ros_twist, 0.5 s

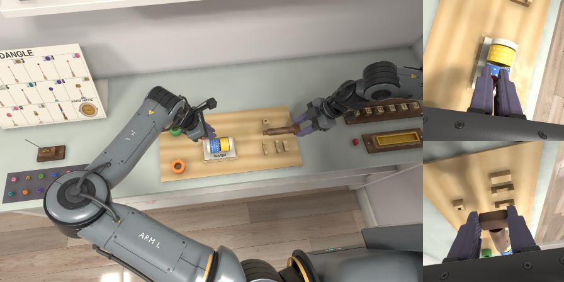R 462 -41 957, 0 42 -91, -100 1 0, 37. L 481 269 961, -2 -49 -87, -99 -9 7, 10. Base. Camera 140 308 1752, 37 -5 -93, -14 -99 -1

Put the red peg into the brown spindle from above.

right_twist: {linear: {x: 0.000, y: 0.173, z: -0.119}, angular: {x: 0.00, y: 0.00, z: 0.00}}
right_gripper: {position: 0.027}
left_twist: {linear: {x: -0.022, y: 0.135, z: 0.014}, angular: {x: -0.27, y: -0.13, z: -0.16}}
left_gripper: {position: 0.000}
cmd_vel: {linear: {x: 0.000, y: 0.000}, angular: {z: 0.000}}
